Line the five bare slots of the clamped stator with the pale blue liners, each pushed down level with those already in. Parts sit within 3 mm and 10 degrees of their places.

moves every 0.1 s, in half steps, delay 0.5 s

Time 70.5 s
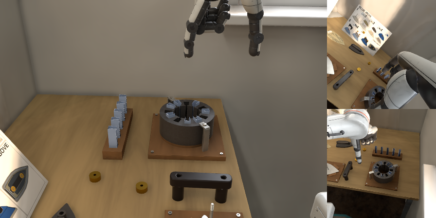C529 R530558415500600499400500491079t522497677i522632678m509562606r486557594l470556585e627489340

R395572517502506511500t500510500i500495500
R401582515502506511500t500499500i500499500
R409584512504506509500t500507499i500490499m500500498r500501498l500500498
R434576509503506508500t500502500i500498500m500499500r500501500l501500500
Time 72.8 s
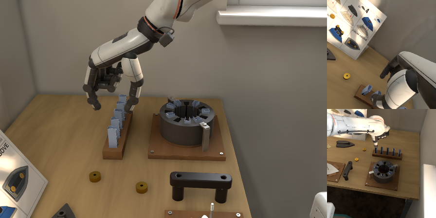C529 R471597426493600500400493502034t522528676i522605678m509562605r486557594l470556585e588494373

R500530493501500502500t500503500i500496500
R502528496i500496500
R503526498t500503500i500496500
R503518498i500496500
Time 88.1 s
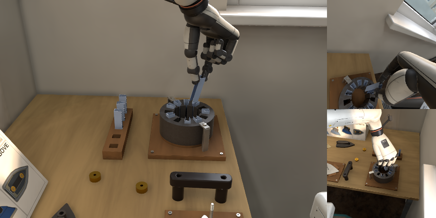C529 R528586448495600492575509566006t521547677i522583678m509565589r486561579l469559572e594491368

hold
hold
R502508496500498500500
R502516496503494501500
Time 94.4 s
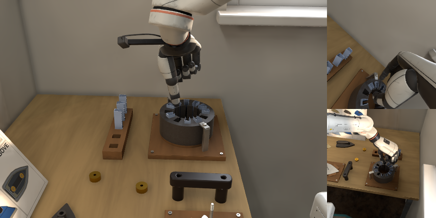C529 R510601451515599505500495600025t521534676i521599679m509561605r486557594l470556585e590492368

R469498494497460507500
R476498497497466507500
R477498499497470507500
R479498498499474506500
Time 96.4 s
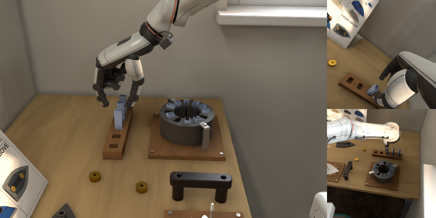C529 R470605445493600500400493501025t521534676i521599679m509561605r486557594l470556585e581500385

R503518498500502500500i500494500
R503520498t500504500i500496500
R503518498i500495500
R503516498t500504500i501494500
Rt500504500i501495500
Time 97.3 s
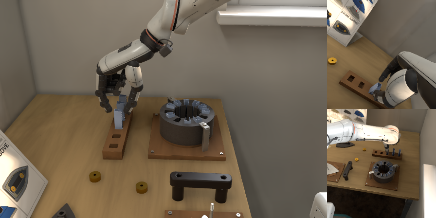C529 R470610445493600500400493502014t521541676i522590678m509562605r486557594l470556585e580501386

Rt501505499i501495498m500500498r500501497l500500498
Rt500507498i501493497m500499495r500500496l501500496
Ri501494498r500500496l501501496
R503494498t501508498i501493498m500500495r500500496l501501496
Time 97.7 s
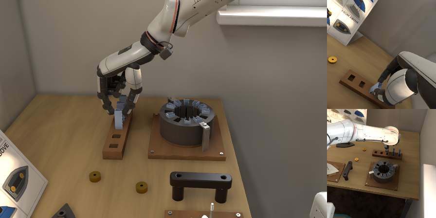C529 R470611445493600500400493502007t521545677i523584678m509562605r486557594l470556585e580502386

R503482498t501508498m500500495r500500496l501501496
R502456499r500501496
R503432498m500500496r500501496l500501497
R512418496499500498500m500500496r499501496l500501497
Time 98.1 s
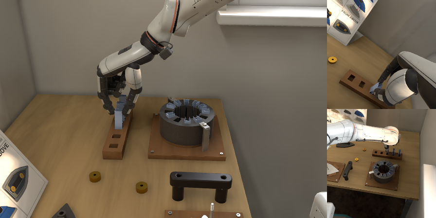C529 R470611445493600500400493502005t521546677i523582678m509562603r486557591l470556582e580502386

R524416500496500498500
R551432506491498494500m500500496r499501497l500501497
R580454510486498487500
R600476514483498485500m500501497r500502498l500501498
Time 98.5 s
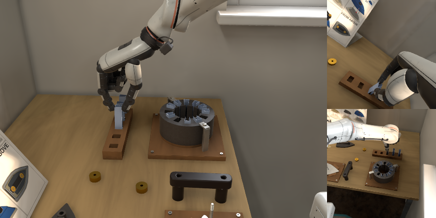C529 R470606445493600500400493502005t521546676i523582678m509561597r486557586l470557578e581500385

R606494512481498484500
R593508511483498485500m500502498r500502499
R572514509486500487500
R544514504492500491500
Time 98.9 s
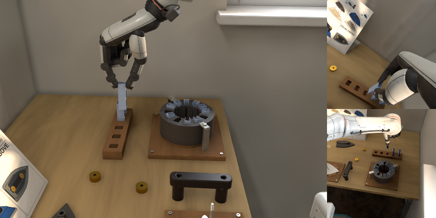C529 R476589445495600497400495502005t521546676i523582678m510562593r486558582l469558574e587496381

R522510500
R509506499498498497500
hold
R503502498
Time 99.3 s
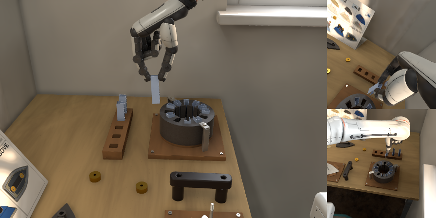C529 R497586448504599486400504501006t521546676i523582678m510563589r486560580l469559572e593495382

hold
hold
hold
R499510496498500497500
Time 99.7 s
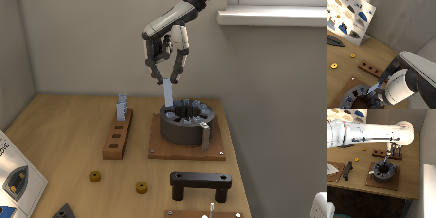C529 R503588448507598482400508501006t521546676i523582678m510564589r486560580l469559572e594495383

R495520493497498495500
R497520495
R501512497
R503506498
R500504500
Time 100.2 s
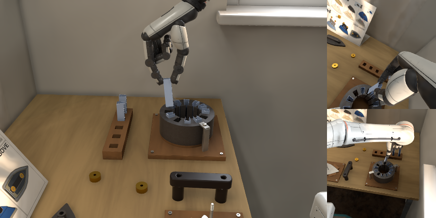C529 R503588448508598482400508501006t521546676i523582678m510564589r486560580l469559572e594495383

R497502502
R497502502501500502500
R502502499505500504500
R508504490510500508500
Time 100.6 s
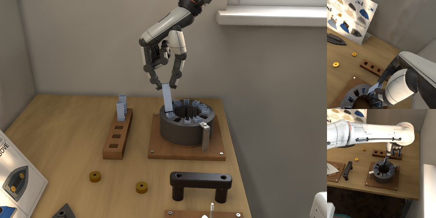C529 R502592448511597480401511499006t521546676i523582678m510564589r486560580l469559572e592496385

R514506478519500514500
R521510471524500517500
R522518475522502514500
R514526485514502510500
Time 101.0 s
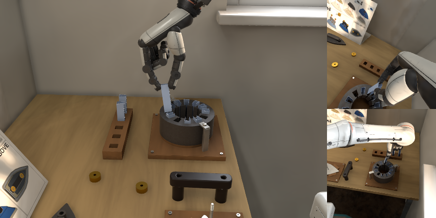C529 R501592449510597480401510499006t521546676i523582678m510564589r486560580l469559572e591497386

R507534493506500505500
R505538497
R503536498
R503530498
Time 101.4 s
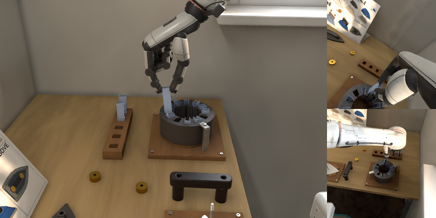C529 R503594446501600493400501500006t521546676i523582678m510564589r486560580l469559572e598492377

R502522496
R503512498
hold
hold
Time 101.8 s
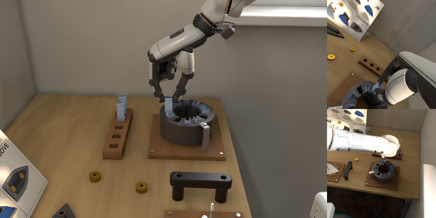C529 R505601444497600499400497501006t521546676i523582678m510564589r486560580l469559572e599491375

hold
R503500498t501504499i501497499
R506498498t499500500i500499500
Rt500499500i500501500
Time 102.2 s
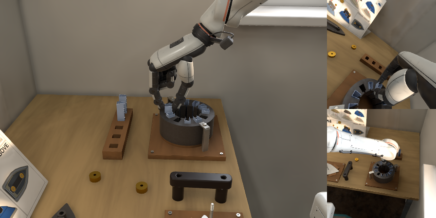C529 R505606444497600499400497501006t521546676i523582678m510564589r486560580l469559572e598492377

R505498497t500498500i500501500
R503496498t500498500i499502500
R503490498t500497500i499502500
R499484498t500492500i499511499m500498506r500499502l501498504
R494480499t500490500i499513499m500499506r500497509l500498504
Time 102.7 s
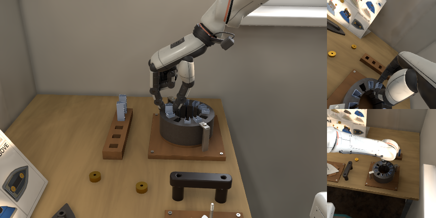C529 R505606444497600499400497501007t521546676i523583678m510564589r486560580l469559572e598492377

R483484497t500494500m499499511l501497508
R475492495m499500506r500499504
R473500497m499501505r500500503l500500504
R474502498m500500503r500500503l500500503
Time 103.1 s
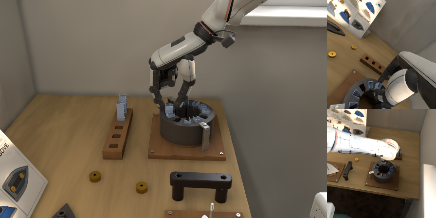C529 R505604444497600499400497501012t521543676i522586678m510564589r486560580l469559572e599492376

R483510497m500500503
R495516496m500500503r500500503l501500502
R501514497501500502500m500500503r500500503l501500502
R503510498m500500503
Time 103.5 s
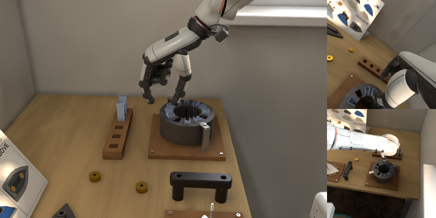C529 R501602444497600499400497501025t521535676i521599678m509562599r486558588l470556581e598492376

hold
hold
Rt501499500
hold
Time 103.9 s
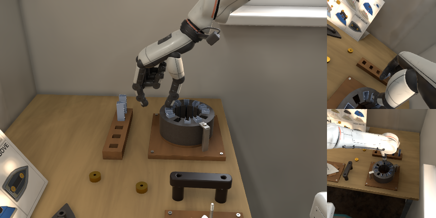C529 R497604444497600499400497501025t521535676i521600678m509562603r486557592l469556583e595493378

hold
R503496498i500499501
R502490499
R496480501
R485478506
R461486517501500502500
R436496530501500504500
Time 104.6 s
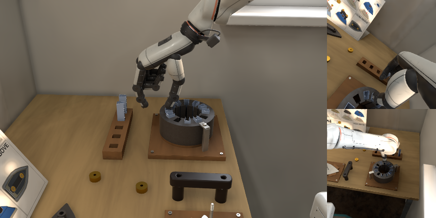C529 R497604444497600499400497500024t521535676i521600678m509562605r486558594l470556585e595493378

R417502538
R411506540501502504500
R427516531502502506500
R450524522
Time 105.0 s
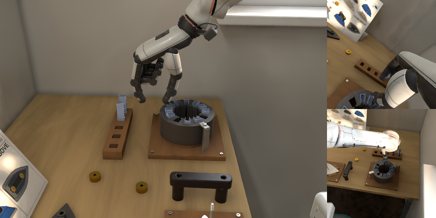C529 R496601445497600499400497501025t522535676i521599679m509562605r486557594l470556585e595493378

R475520510
R493512500
R502504499
hold
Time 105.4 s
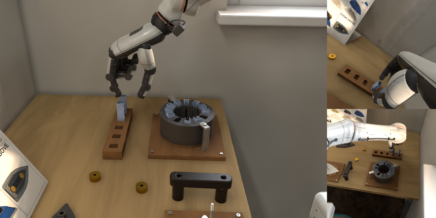C529 R476601454495600499400495501025t522535676i521599679m509562605r486558594l470556585e584500387

hold
hold
R503506498t500504500i500493499
R503512498
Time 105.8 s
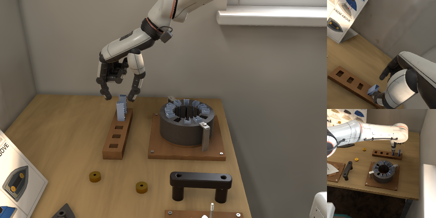C529 R471605456494600499400494501025t522535676i521599679m509562605r486558594l470556585e578505391

R503520498501502502500i500494499
R502520496t499503500i500496500
R502518496t499503500i500496500
R502514499t500503500
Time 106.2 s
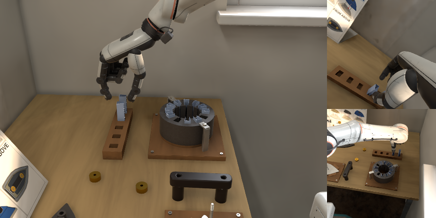C529 R471605456493600500400493501025t522535676i521599679m509562605r486558594l470556585e579505391

R502510499t500504500i500496500
Rt500504500i500496500
Rt500504500i500496500
Rt500504500i500496500
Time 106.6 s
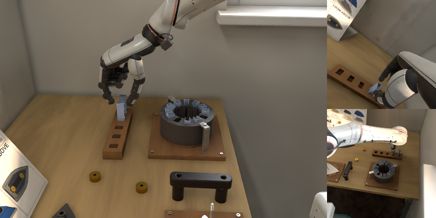C529 R471609456493600500400493502016t521539676i522592678m509562605r486558594l470556585e578505392

Rt500504500i501496500
R503498498t500504500i501495500
R503492498t500502499i500497499r500500499l500500499
R503482498t500506498i500494498m500500496r500500496l500500496
